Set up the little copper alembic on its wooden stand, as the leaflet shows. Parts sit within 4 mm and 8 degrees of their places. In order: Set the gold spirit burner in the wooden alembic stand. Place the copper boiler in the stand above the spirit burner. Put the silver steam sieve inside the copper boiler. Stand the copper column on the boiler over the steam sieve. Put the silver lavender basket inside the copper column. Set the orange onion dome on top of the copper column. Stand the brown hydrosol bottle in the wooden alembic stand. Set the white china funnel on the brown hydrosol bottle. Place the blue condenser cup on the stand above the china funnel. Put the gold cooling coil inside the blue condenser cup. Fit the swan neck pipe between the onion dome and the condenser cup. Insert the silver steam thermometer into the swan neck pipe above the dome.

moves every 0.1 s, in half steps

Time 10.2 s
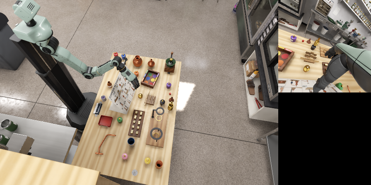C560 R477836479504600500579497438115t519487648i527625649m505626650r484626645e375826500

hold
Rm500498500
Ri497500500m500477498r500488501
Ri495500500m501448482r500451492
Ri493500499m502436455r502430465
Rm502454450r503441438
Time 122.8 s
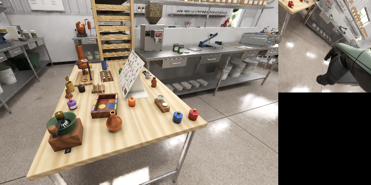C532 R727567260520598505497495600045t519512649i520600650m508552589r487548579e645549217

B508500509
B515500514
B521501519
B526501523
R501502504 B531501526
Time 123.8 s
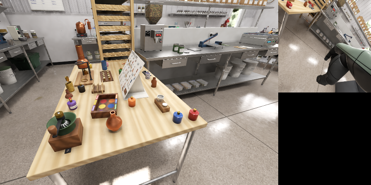C532 R745567304518598510475495597045t519512649i520600650m508552589r487548579e672549241

B556503549
B559503553
B561503553
B563503554
R500500502 B564504556
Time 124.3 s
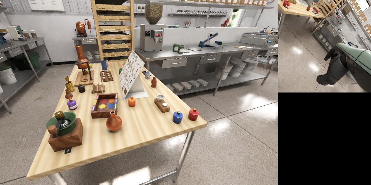C532 R753567347516598513455495589045t519512649i520600650m508552589r487548579e694549271

B564504557
B564504556
B564503554
B563503553
B561503554
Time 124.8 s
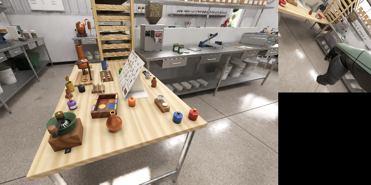C532 R752567394512598516437495578045t519512649i520600650m508552589r487548579e711549307

B559503553
B556503549
B553503546
B549503543
B545502539
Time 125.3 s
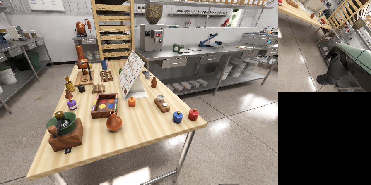C532 R742567433509598518424495564045t519512649i520600650m508552589r487548579e719549340

B541502534
B536502531
B531502526
R500498497 B526501520
B520501514
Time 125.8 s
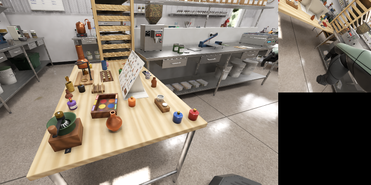C532 R733567454507598519417495556045t519512649i520600650m508552589r487548579e720549361

R503498497 B514501510
B509501507
hold
hold
hold
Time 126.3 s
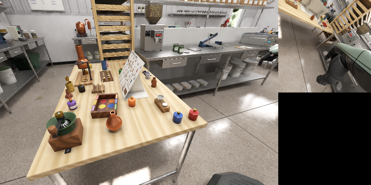C532 R733567457507598519416495555045t519512649i520600650m508552589r487548579e721549366

hold
hold
hold
hold
hold
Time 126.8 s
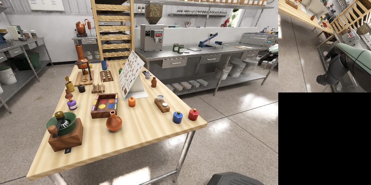C532 R732567458507598519416495554045t519512649i520600650m508552589r487548579e721549366

hold
hold
B501500501
B504500504
B511500509
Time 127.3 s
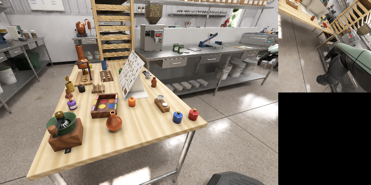C532 R731567459507598520415495553045t519512649i520600650m508552589r487548579e720549367

B519500515
B527500518
B533500522
R500502503 B539500528
R499500501 B545501535
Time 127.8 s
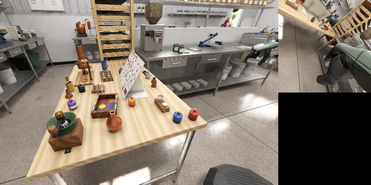C532 R719567479504598520410495544045t519512649i520600650m508552589r487548579e719549384

B550501541
B554501545
B557502549
R498502501 B560502553
R497500500 B561502553
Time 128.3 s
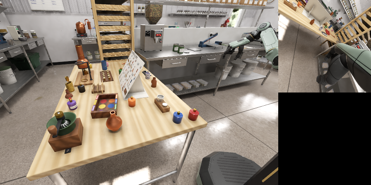C532 R694567512501598521404495526045t519512649i520600650m508552589r487548579e712549418

B562502555
B562503557
B561503556
B558503552
B555502549
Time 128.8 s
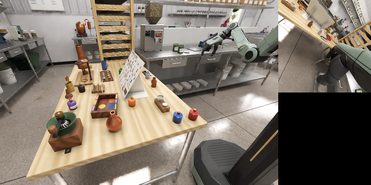C532 R660567541496598520400495505045t519512649i520600650m508552589r487548579e697549452

B552502545
B547502542
B542502538
B536501532
R501498498 B529501525
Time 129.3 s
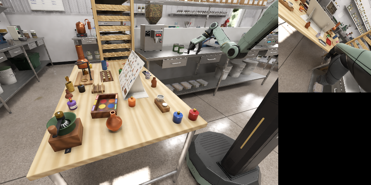C532 R634567556494598519400495492045t519512649i520600650m508552589r487548579e682549476

B522501520
B515501514
R504498497 B507500507
hold
hold
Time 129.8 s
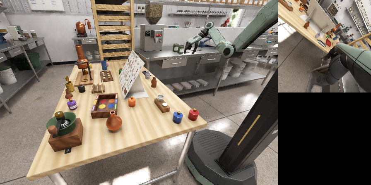C532 R627567560493598519401495488045t519512649i520600650m508552589r487548579e677549482

hold
hold
hold
hold
hold
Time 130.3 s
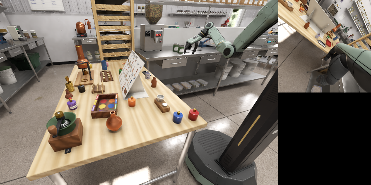C532 R627567559493598519401495487045t519512649i520600650m508552589r487548579e677549482

R498500498t500501500
R483504495t500504500i500497500
R464508490t500508500i500494500
R436514484501502504500t500510500i500491500
R415518480503504508500t500504500i500494500
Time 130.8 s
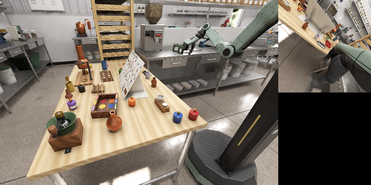C532 R616570557491598520401493488033t519520649i520593650m508552589r487548579e674550480

R406520473504506510500t500504499i500496499
R404522472504506510500t500499500i500498500
R404522474504506510500t500503500i499496500
R402522474504508510500t500501500i500498500
R402522472502508510500t501508499i501492499m500500498r500500498
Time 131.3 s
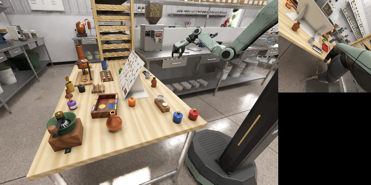C532 R589576550485596523401486495028t519523648i520588650m508552589r487548579e667552473

R404522470499506508500t500502500i500499500m499500501r500500501
R402520470499506506500t500502500i500497500m499500501r500500501
R402520472497508505500t500498501i500503501
R402522472494508503500i500501500
R402522472494508501500
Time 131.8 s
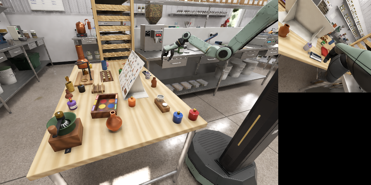C532 R562582542484597520401483502026t520524649i520587650m507552589r487548580e657550471

R404522470491508497500
R403522468489508496500
R401522466487510494500
R403520468486510492500
R409516469486510490500
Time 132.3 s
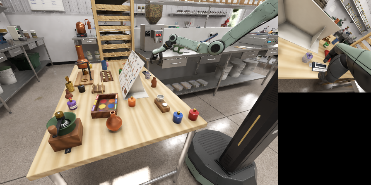C532 R536588532492599509401491512026t520524649i520587650m507552589r487548580e640541474

R416514470486510490500
R428516470488508492500
R442524471489506494500
R464524478493504495500
R484516489
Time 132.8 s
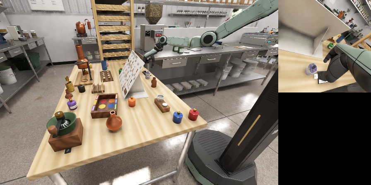C532 R521594525500600500402500518026t520524649i520587650m507552589r487548580e623526477

R495510495
R500502498
hold
hold
hold
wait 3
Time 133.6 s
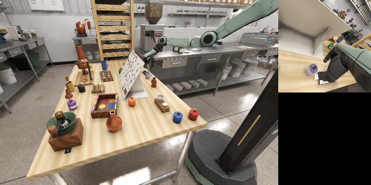C532 R521594524500600500402500518026t520524649i520587650m507552589r487548580e623526477

R502500502
hold
hold
R500500498t500502500
R498508488t500505500i500497500
R499520480498502500500t500506500i500495500
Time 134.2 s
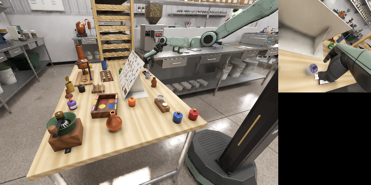C532 R521595524500600500402500518024t520526649i520586650m507552589r487548580e623527476

R498532476t500506500
R499536480t500505500i500495500
R498528488t500505500i500495500
R499516494t500505500i500495500
R500506498t499505500i500495500
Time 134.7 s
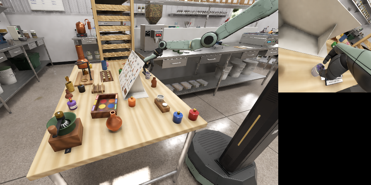C532 R520603519500600499402500519011t520535649i521579650m507552589r487548580e623527474

Rt499505500i500495500
Rt500505500i501495500
Rt500505500i500494500
Rt500505500i500495500
Rt500505500i501494500
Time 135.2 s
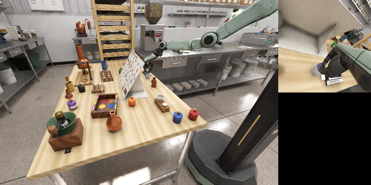C532 R520603519500600499402500519001t519542649i521572651m507552589r487548580e623527474

Rt500502499i500498499
Rt501506498i501494498m500500498r500500498
Rm501500496r500500496
Rt501507498
Rm500500496r500500496
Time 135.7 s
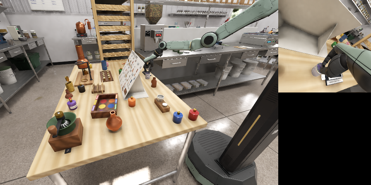C532 R520603519500600499402500519000t520543649i521570650m508552586r487548576e623527474

Rm500500496r500500497
hold
Ri501494498m500500497r500501498
hold
hold
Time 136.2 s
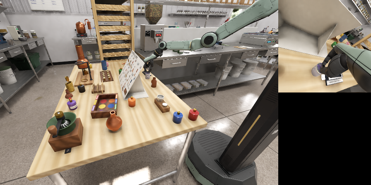C532 R520603519500600499402500519000t520543649i521570650m508553581r487549572e623527474

R500492500m500501499r500501499
R502482502
R505468503
R512456508500502498500
R526450522500506498500
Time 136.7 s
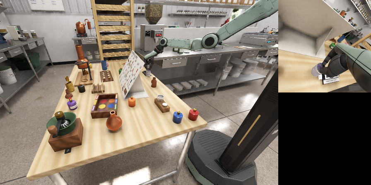C532 R522595521500600500402500520000t520543649i521570650m508553580r487550572e624530474

R543450537500508500500
R555450551500510500500
R561454563500514500500
R563458571500514500500
R561460573498514498500
